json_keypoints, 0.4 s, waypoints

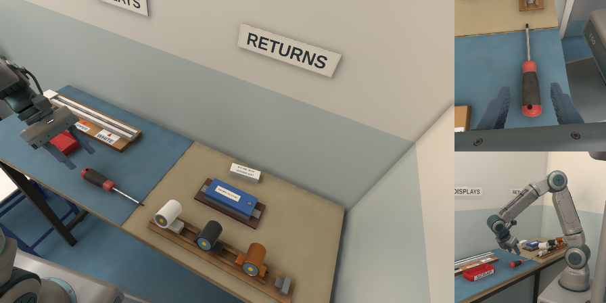R 382 84 913, -11 -64 -76, -99 17 0, 50. Camera 65 -336 1433, 67 10 -73, 27 -96 12
{"arm": {"points": [395.2, 161.1, 1003.9, 416.7, 78.1, 913.0, 347.7, 90.1, 912.7]}}

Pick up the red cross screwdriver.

{"arm": {"points": [395.3, 157.5, 996.8, 416.8, 74.4, 905.9, 347.8, 86.4, 905.5]}}
